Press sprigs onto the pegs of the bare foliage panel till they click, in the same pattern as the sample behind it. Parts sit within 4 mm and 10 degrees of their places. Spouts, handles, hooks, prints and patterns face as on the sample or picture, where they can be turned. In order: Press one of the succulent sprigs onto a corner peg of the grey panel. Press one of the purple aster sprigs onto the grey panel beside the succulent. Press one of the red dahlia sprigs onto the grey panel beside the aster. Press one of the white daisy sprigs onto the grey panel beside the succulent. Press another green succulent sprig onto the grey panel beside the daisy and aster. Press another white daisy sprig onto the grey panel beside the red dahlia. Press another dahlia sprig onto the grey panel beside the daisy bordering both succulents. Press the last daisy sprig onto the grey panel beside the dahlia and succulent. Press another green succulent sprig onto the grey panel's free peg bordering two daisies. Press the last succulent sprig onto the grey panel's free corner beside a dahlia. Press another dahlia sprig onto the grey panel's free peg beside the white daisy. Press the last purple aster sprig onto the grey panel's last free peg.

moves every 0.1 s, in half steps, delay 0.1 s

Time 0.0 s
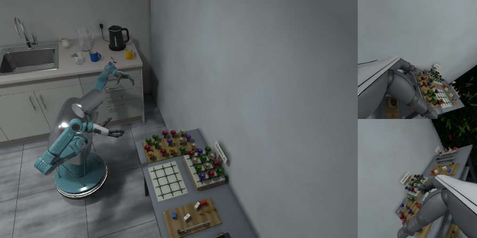C545 R427769495561527575571523434096t515488623i521606624m504606625e337798440 L416792629524514404404488475096t515512623i521394624m504394625e348840700

hold
R500498500 L500498500
R498492500e498492500 L498492500e498492500
R496486500e494484500 L496484500e494484500
R496478500e492476500 L496478500e490476500
R498472500e490470502 L498474500e488468500
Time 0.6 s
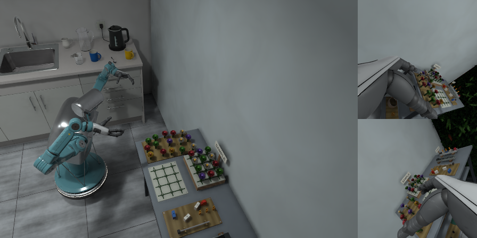C545 R426767495561527575571523434096t515488623i521606624m504606625e336795441 L415789629524514404404488475096t515512623i521394624m504394625e346837700

R498466500500500498500e488462502 L500468500500500498500e484460499
R496460500e486454501 L498460500e480450499
R496456500e486448503 L496454500e476440499
R500450500e488444506 L498450500e474432499
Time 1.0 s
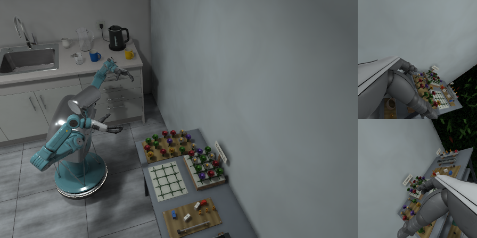C545 R425758495561526575572522434096t515488623i521606624m504606625e333785441 L415781629524513404404489475096t515512623i521394624m504394625e342826699

R500448500e488442508 L500448500e472428499
R498454500e488446504 L500454500e474434499
R498458500e488448502 L500458500e474438497
R500456500e488448504 L500456500e472434497
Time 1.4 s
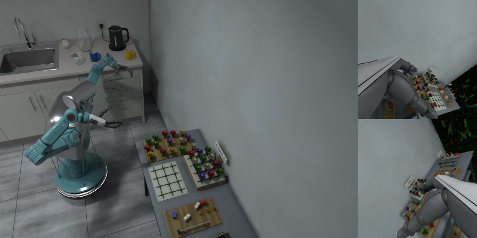C545 R425748495561527575572522434096t515488623i521606624m504606625e331773442 L414770629523513404404489475096t515512623i521394624m504394625e336811699

R500456498e490448504 L500456500e472432497
R500456500e490448504 L500456500e474434497
R500456500e488448504 L500458500e474434495
R500460500e488450504 L500460500e474436495
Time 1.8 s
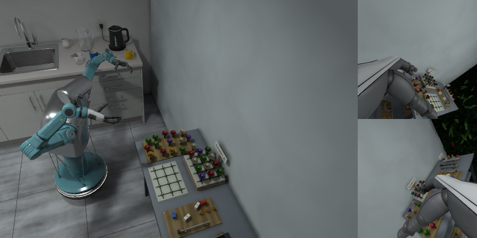C545 R425738495561526575572522434096t515488623i521606624m504606625e328762443 L414761628523513404404489475096t515512623i521394624m504394625e330797698

R500460500e490452504 L500458500e476434495
R500460500e492452504 L500460500e478436495
R500460500e492452502 L500460502e480438495
R500458500e492450504 L500458502e482436495
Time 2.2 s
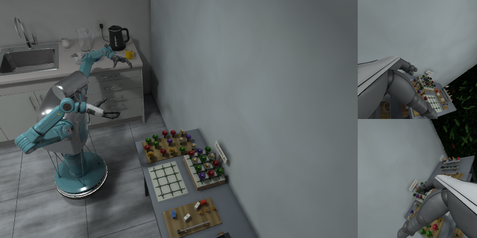C545 R425729495561527575572523434096t515488623i521606624m504606625e326751444 L414752629523513404404489475096t515512623i521394624m504394625e325783697

R500458500e492450504 L500458500e484436495
R502460500e492452504 L502460500e486440495
R502460500e492452504 L502460500e486442495
R500460500e492454502 L502462500e488444496
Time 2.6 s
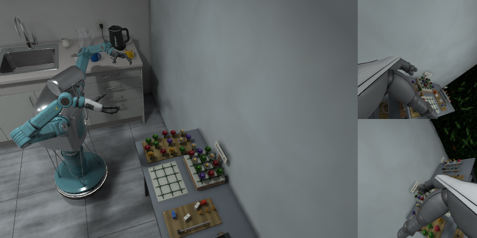C545 R425720495561527575572522434096t515488623i521606624m504606625e325741445 L415743629524513404404489475096t515512623i521394624m504394625e322769696

R500458500e494452502 L500456500e488442496
R500458498e494452504 L500456500e490442496
R500460500e494452504 L500460500e490446496
R502462500e494454502 L502462500e492450496
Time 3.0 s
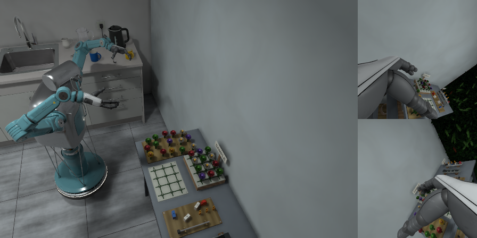C545 R425711495561527575572522434096t515488623i521606624m504606625e323730445 L415734629523514404404489475096t515512623i521394624m504394625e320757695

R502458500e496452504 L502458500e494448496
R500458500e496452504 L500460500e494448496
R500458500e496452504 L500460500e494448496
R500460500e496454502 L502460500e494450496
